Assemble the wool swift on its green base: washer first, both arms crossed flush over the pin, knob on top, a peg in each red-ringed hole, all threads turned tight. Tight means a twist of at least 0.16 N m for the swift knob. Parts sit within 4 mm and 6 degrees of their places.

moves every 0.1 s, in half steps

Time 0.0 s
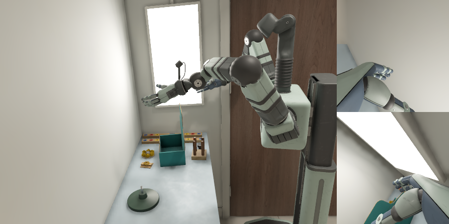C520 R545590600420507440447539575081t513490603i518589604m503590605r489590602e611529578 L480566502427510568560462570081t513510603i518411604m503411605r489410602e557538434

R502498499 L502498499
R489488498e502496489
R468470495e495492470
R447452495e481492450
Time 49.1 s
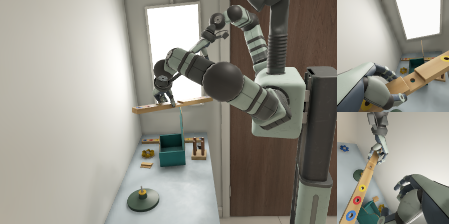C520 R532547519500600500402500480029t513511591i514568592m505537562r492534555e603509572 L497575485532591525563500422030t513483604i520441605m506441605r491463547e531535391

hold
hold
hold
hold
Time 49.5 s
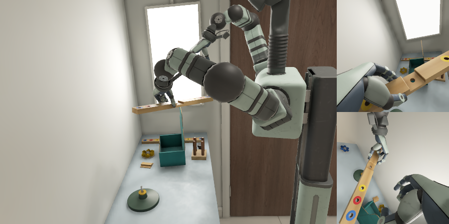C520 R532547518500600500402500480029t513511591i514568592m505537562r492534555e603508572 L497574484532591525563500422030t513483604i520441605m506441605r491463547e531535391

hold
hold
L492520495500492500500
L478546487502484499500
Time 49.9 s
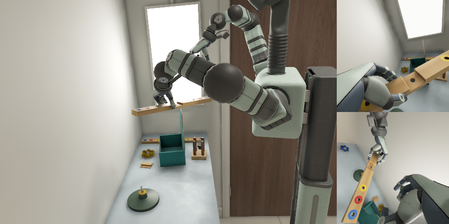C520 R532547519500600500402500480029t513511591i514568592m505537562r492534555e603508572 L496577484531591526566500425030t513483604i520441605m506441605r491463547e531535391

L462570480502478499500
L455584477502474499500
L452592476504470499500
L452594476504470499500
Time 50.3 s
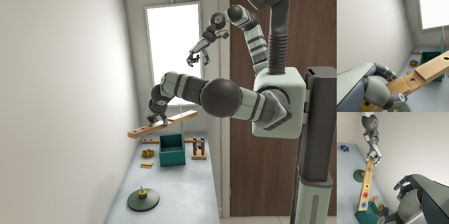C520 R532547519500600500402500480029t513511591i514568592m505537562r492534555e603509572 L486595479526590534579501438030t513483604i520441605m506441605r491463547e529543388

L453592477502470499500
L453592477502470499500
L453592477502470499500
L450592476504468499500
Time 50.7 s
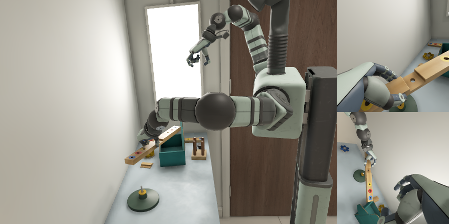C520 R532547519500600500402500480029t513511591i514568592m505537562r492534555e603509572 L475615474519590540590500456030t513483604i520441605m506441605r491463547e525550387

L450592476504468499500e478542509
L452592476502470499500e475542514
L453590477502470499500e475538518
L453592477502470499500e471540526
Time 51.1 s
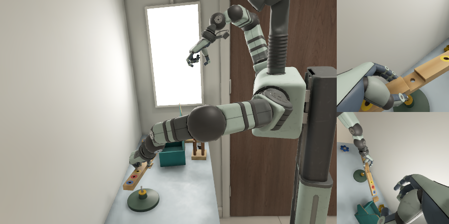C520 R532547518500600500402500480029t513511591i514568592m505537562r492534555e603508572 L464634470511589545597500477030t513483605i520441605m506441605r491463547e520559390

L458588480503474501500
L466582483503478501500
L479568491502486499500
L492552495500492500500
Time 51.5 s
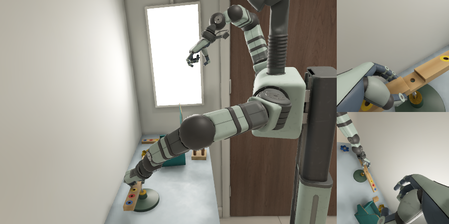C520 R532547518500600500402500480029t513511591i514568592m505537562r492534555e603509572 L457651467505588547600499490030t513483605i520441605m506441605r491463547e515567395

L499528498t503468488
hold
hold
hold
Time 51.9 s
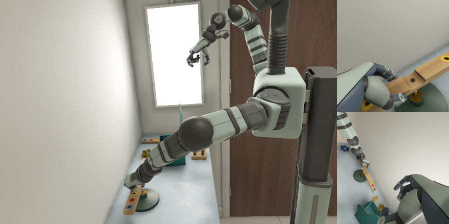C520 R532547518500600500402500480029t513511591i514568592m505537562r492534555e603509572 L457654466504588547600500491030t513483604i520441605m506441605r491463547e514569397

hold
hold
L504498499502500499500
L505502496504500500500
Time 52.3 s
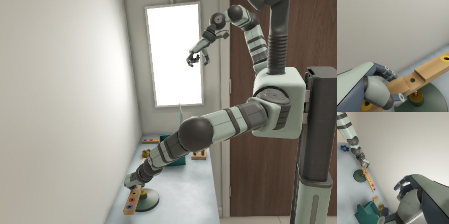C520 R532547519500600500402500480029t513511591i514568592m505537562r492534555e603509572 L457654466504588547600500491030t513483604i520441605m506441605r491463547e514569397

L508504493
L508504493504500500500
L507504495
L505508496
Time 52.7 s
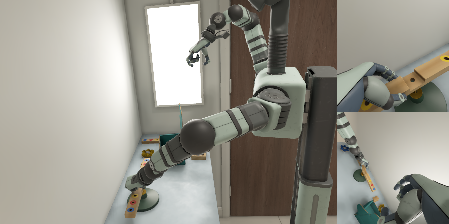C520 R532547518500600500402500480029t513511591i514568592m505537562r492534555e603509572 L458655465504587549600500491030t513483604i520441605m506441605r491463547e515570395

L506508498502502499500
L504510499
L502508499
L503508501
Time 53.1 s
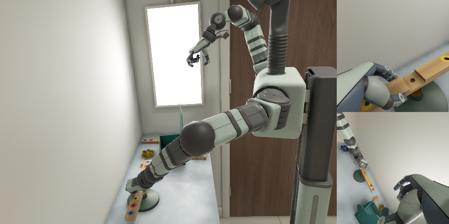C520 R532547518500600500402500480029t513511591i514568592m505537562r492534555e603509572 L458657465505587550600500490030t513483604i520441605m506441605r491463547e515571395

L503510501
L503510501
L503508501
L503508501
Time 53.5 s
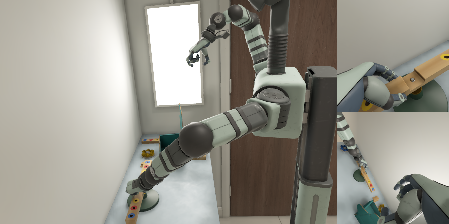C520 R532547519500600500402500480029t513511591i514568592m505537562r492534555e603509572 L458660465505586550600500490030t513483604i520441605m506441605r491463547e515573396

L503510501
L503510501
L503510501
L502508499
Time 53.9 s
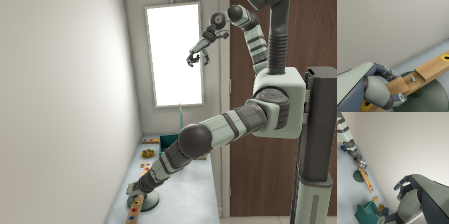C520 R532547519500600500402500480029t513511591i514568592m505537562r492534555e603509572 L458663465505587550600500490030t513483604i520441605m506441605r491463547e514574397

L502508499496498501500
L503508501492498501500
L503506501492500501500
hold
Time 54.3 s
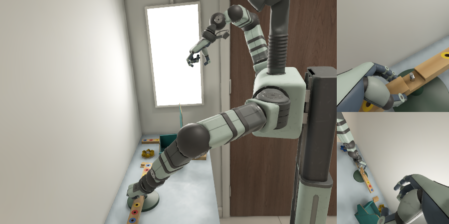C520 R532547519500600500402500480029t513511591i514568592m505537562r492534555e603509572 L458665465504588546600500491030t513483604i520441605m506441605r491463547e513574399

hold
hold
L513498499
L523498500
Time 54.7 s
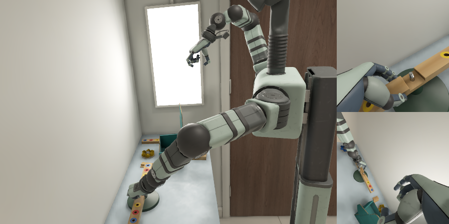C520 R532547519500600500402500480029t513511591i514568592m505537562r492534555e603509572 L459665465504589546600500491030t513483604i520441605m506440605r491463547e513574399

L530500499
L533500498t500469488m499514495
L538498498
L540498499t495471489i499522493
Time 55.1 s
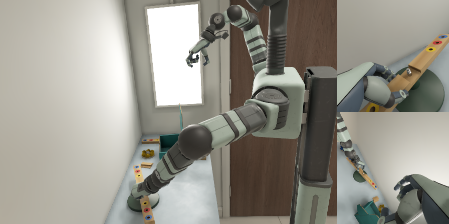C520 R531547519500600500402500480029t513511591i514568592m505537562r492534555e603509572 L462664464502589546600501493030t520480604i519436606m505440605r491463547e515574396

L543500501t493472490i499524493
L543500501
L539500500t492472490
L539500500
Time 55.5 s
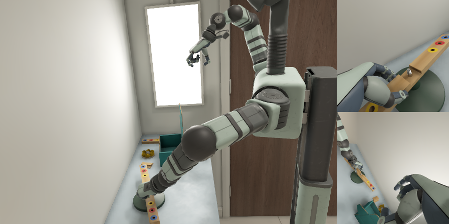C520 R532547519500600500402500480029t513511591i514568592m505537562r492534555e604509572 L469664464502589546600501493030t518481604i519437606m505440605r491463547e516574394

L539500500e511508485
L540500499t492472489e511510485
L540500499e507506491
L540500499
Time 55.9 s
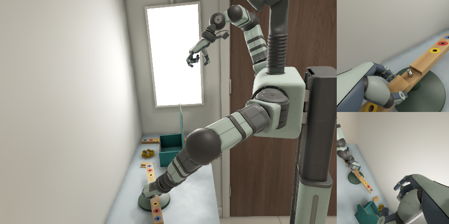C520 R532547518500600500402500480029t513511591i514568592m505537562r492534555e603508572 L474664463502589546600501493030t516481604i519437606m505439605r491463547e518574391

L539500500
L537500501t493472489
L528500500
hold
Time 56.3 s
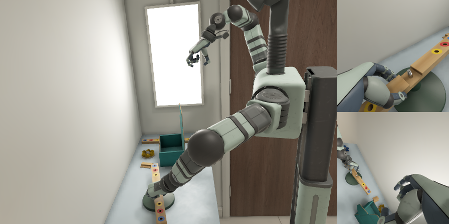C520 R532547519500600500402500480029t513511591i514568592m505537562r492534555e603508572 L478664463503589546600501493030t515481604i519437606m505439605r491463547e520575389

L511500502
hold
hold
Lt495472489i499522493m500517494
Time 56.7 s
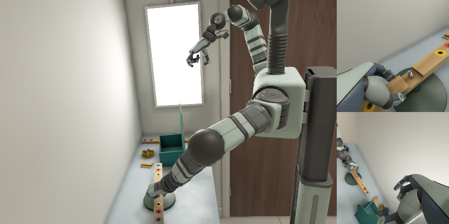C520 R532547519500600500402500480029t513511591i514568592m505537562r492534555e603508572 L478664463503589546600501492030t512481604i519438606m505439605r491463547e520575389

hold
hold
Li498520494m499516494
hold
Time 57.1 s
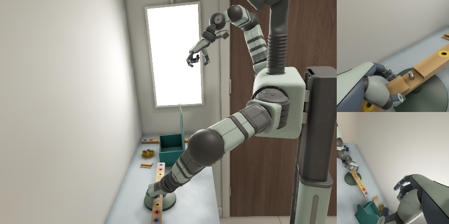C520 R532547519500600500402500480029t513511591i514568592m505537562r492534555e603508572 L478664463503589546600500492030t510481604i521439605m506439605r491463547e520574389

hold
Lt499472489
hold
hold
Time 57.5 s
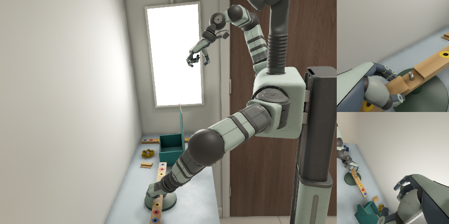C520 R532547519500600500402500480029t513511591i514568592m505537562r492534555e603508572 L478664463504589546600500492030t510481604i521439605m506439605r491463547e520574389

hold
Lt501472490m499517494
hold
hold
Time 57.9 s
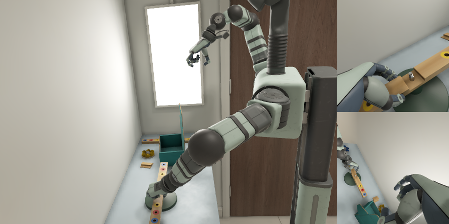C520 R532547518500600500402500480029t513511591i514568592m505537562r492534555e603508572 L478664463504589546600500492030t509481604i521439605m506439605r491463547e520574389

hold
L503498501500500500500t503471490
hold
hold
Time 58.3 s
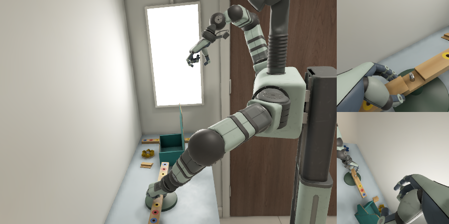C520 R532547518500600500402500480029t513511591i514568592m505537562r492534555e603508572 L478664463504589546600500492030t509482604i521440605m507439605r491463547e520574389

hold
L503498501500500500500
Lt505471490m498517494
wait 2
Lt506470490
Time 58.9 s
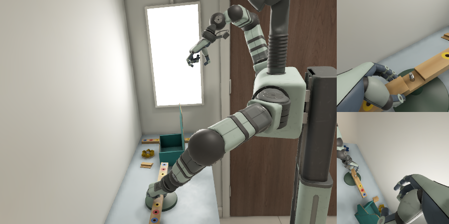C520 R532547518500600500402500480029t513511591i514568592m505537562r492534555e603508572 L478664463504589546600500492030t510482604i521440605m506439605r491463547e520574389

Lt503483496i498510498m499509497
Lt500498500i500501500m500501500
Lt499500500i500499500m500499500
Lt499500500
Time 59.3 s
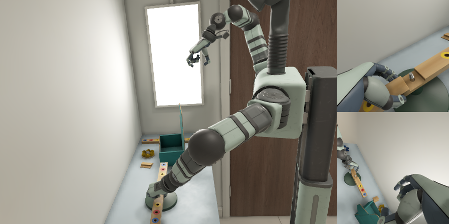C520 R532547518500600500402500480029t513511591i514568592m505537562r492534555e603508572 L478664463504589546600500492034t510484604i521438605m506438605r491463547e520574389

Li500499500m500499500
Lt500500499i500499500m500499500
Lt500504499i500496500m500495500
Lt501508500i500492500m500492500r500501504
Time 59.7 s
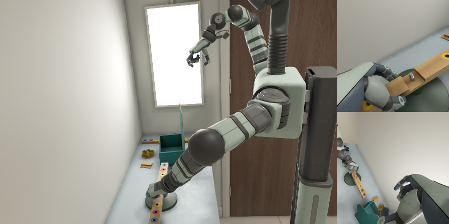C520 R532547519500600500402500480029t513511591i514568592m505537562r492534555e603508572 L478664463504589546600500492036t510485604i521437605m506436605r491463547e520574389

Lt502510500i500490500m500490500r500503505
Lt502506501i499494500m500494500r500502506
Lm500498500r500501505
Lt501500500r500500504
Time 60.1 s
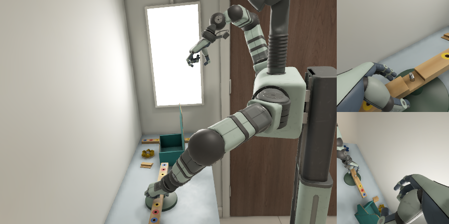C520 R532547519500600500402500480029t513511591i514568592m505537562r492534555e603508572 L478664463504589546600500492053t512494605i520428606m506428605r491466553e520574389

L502488495500502500500
L503466486
L504444488498506501500
L503430507498516501500
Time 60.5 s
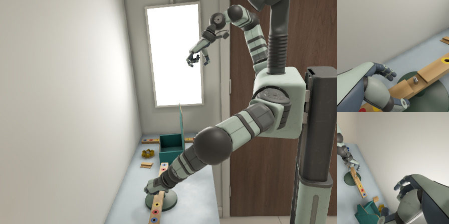C520 R532547518500600500402500480029t513511591i514568592m505537562r492534555e603508572 L479657461505589546599500489053t512493604i520428606m506428605r491466555e523571385

L502434533498524501500
L501450558498530501500
L502466572498534501500
L502470577498534501500
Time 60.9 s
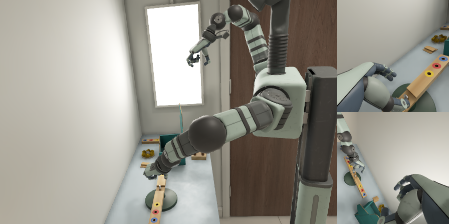C520 R532547519500600500402500480029t513511591i514568592m505537562r492534555e603508572 L479647473515589542594500467053t512493604i520428606m506428605r491466555e520565389

L505470575498534501500
L505470575501534502500
L505472569501532502500e472490549
L505476558498526501500
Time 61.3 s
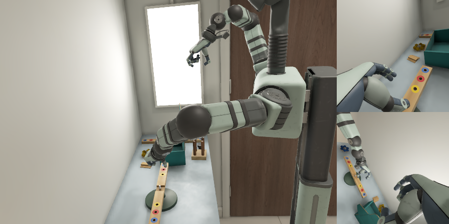C520 R532547519500600500402500480029t513511591i514568592m505537562r492534555e603508572 L480642486522590538585501448053t512493604i520428606m506428605r491466555e514561399

L504482544498520501500
L502490523
hold
hold
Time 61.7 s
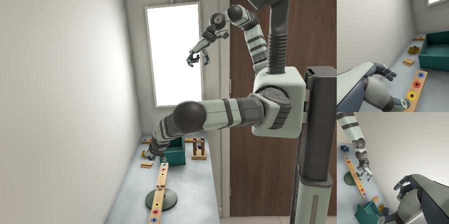C520 R532547519500600500402500480029t513511591i514568592m505537562r492534555e603508572 L480640492525590535580500441053t512493604i520428606m506428605r491466555e511560404

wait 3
L502500499
hold
hold
L503500501
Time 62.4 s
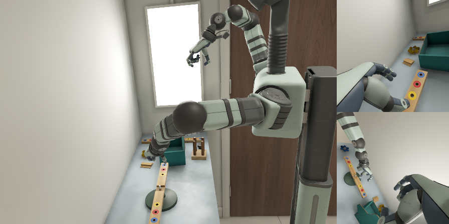C520 R532547519500600500402500480029t513511591i514568592m505537562r492534555e603508572 L480640491525590535581500441053t512493604i520428606m506428605r491466555e512560404

hold
B501500497
B506498488
B513496474
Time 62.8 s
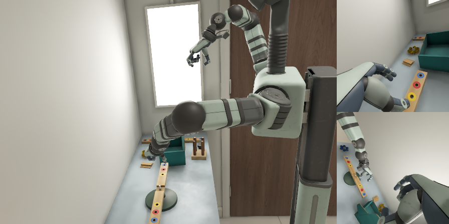C520 R532547519500600500402500481029t513511591i514568592m505537562r492534555e604508572 L480640493526590535580501440053t512493604i520428606m506428605r491466555e510560406

B520494458
B526493445
B531491435
B535489429
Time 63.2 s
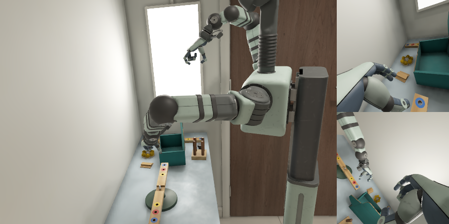C520 R530547538500600500400500495029t513511591i514568592m505537562r492534555e609508579 L474641519531590531570500429053t512493604i520428606m506428605r491466555e492560428

B536488424
B536488423
B535489426
B532490434
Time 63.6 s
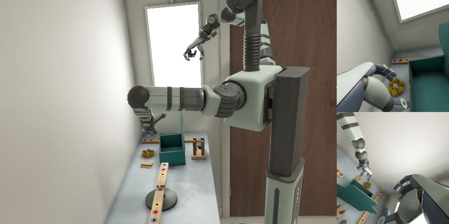C520 R533547565500600500401500517029t513511591i514568592m505537562r492534555e619508588 L475640559537590523553500415053t512493604i520428606m506428605r491466555e472560466

B527491442
B521493454
B515496468
B508498483
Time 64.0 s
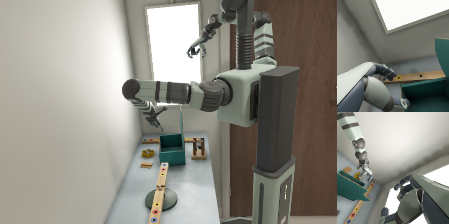C520 R538547582500600500405500531029t513511591i514568592m505537562r492534555e627508592 L480640584539590518541500409053t512493604i520428606m506428605r491466555e464560491

hold
hold
hold
hold
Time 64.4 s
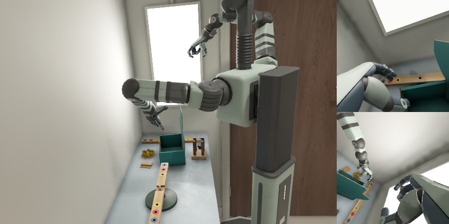C520 R539547581500600500405500532029t513511591i514568592m505537562r492534555e627508592 L480640584540590518540501408053t512493604i520428606m506428605r491466555e463560493

hold
hold
hold
hold
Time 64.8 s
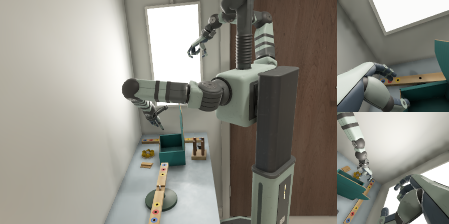C520 R538547582500600500405500532029t513511591i514568592m505537562r492534555e627508592 L480640585540590518540500408053t512493604i520428606m506428605r491466555e463560493

hold
hold
L507504534500508500500
L513512568500518500500
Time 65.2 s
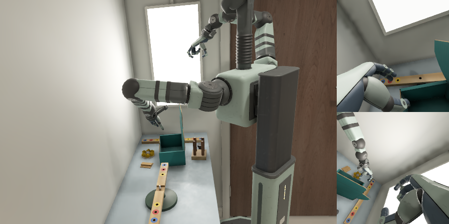C520 R539547582500600500405500532029t513511591i514568592m505537562r492534555e627508592 L480641586540590517538500408053t512493604i520428606m506428605r491466555e463560496

L514524593499528503500
L508534593499534503500
L499544575501538502500
L490552551501540502500
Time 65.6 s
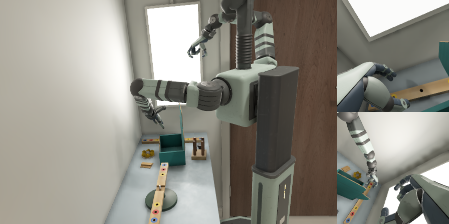C520 R539547583500600500405500532029t513511591i514568592m505537562r492534555e627508592 L482647605542590507516500401053t512493604i520428606m506428605r491466555e468566517

L482560532501538504500
L484564525501536504500
L497566514501526502500
L510558505501514502500
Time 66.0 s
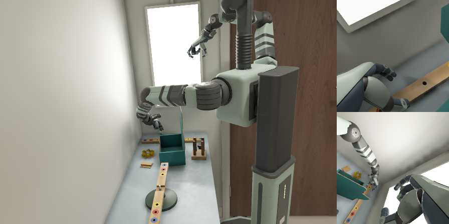C520 R539547582500600500405500532029t513511591i514568592m505537562r492534555e627508592 L479661610541591496491500400053t512493604i520428606m506428605r491466555e476580530

L510536498
L506512498
hold
hold
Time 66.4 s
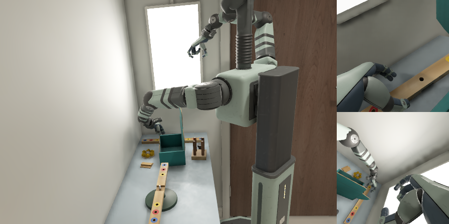C520 R539547582500600500405500532029t513511591i514568592m505537562r492534555e627508592 L480666610540591496489500401053t512493604i520428606m506428605r491466555e478584531

hold
hold
L511510500
L522524500
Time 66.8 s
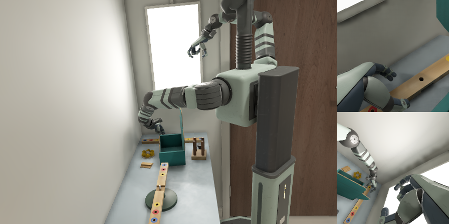C520 R539547582500600500405500532029t513511591i514568592m505537562r492534555e627508592 L481666610540591496489500401053t512493604i520428606m506428605r491466555e478585531

L528536500
L525536499
L519532499500502500500
L514526497
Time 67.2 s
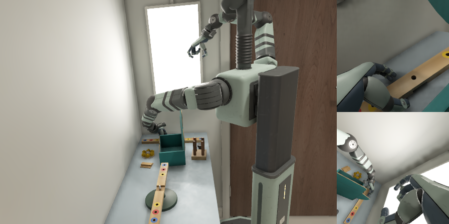C520 R539547582500600500405500532029t513511591i514568592m505537562r492534555e627508592 L486675611540591495488500401053t512493604i520428606m506428605r491466555e481590533

L507516497
L503504497
Lm499500500
hold
Lt500498500i500501500m499502500
Lt500494500i500504500m500505500
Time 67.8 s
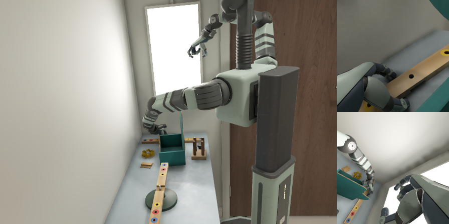C520 R539547582500600500405500532029t513511591i514568592m505537562r492534555e627508592 L486676611540591495488500401052t512493604i520428606m506428605r491466555e482592533

hold
Lt500495500i500505500m500505500
Lt500496500i500505500m500505500
Lt500496500i500505500m500505500
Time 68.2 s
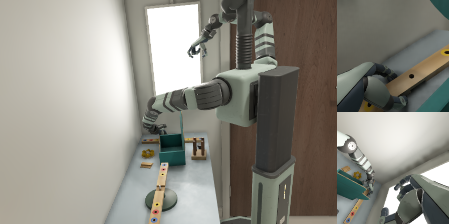C520 R539547582500600500405500532029t513511591i514568592m505537562r492534555e627508592 L486676611540591495488500401041t512487604i520434606m506433605r491466555e482592533

Lt500496500i500505500m500505500
Lt500496500i500506500m499505500
Li500506500m499505500
Lt500501500i500501500m499505500
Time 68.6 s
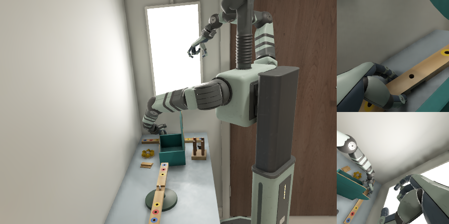C520 R539547582500600500405500532029t513511591i514568592m505537562r492534555e627508592 L486676611540591495488500401034t512484604i520438606m505437605r491466555e482592533

Lm500505500
Lt501494499i500505499m500502499
Lt502480496i499511498m500507498r500500498
Lt503469490i498516495m499512495
L501494497t503467489i498518495m499514495r500500498
L502470499t503471490i498517495r500500498
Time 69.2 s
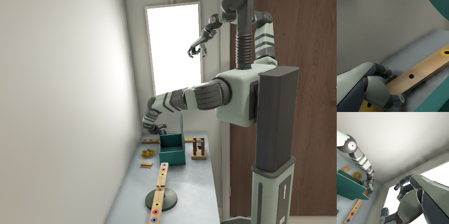C520 R539547582500600500405500532029t513511591i514568592m505537562r492534555e627508592 L486676610540591495488500401030t512483604i520440605m505440605r491466553e482592533

L503442507500498500500t502477494i499514497m500510497r500500498
L505418530500494500500t503475493i499514496m500511497r500500498
L513408551500490500500r500500498
L518404564500488500500t504472491i498516495m499512496r500500498
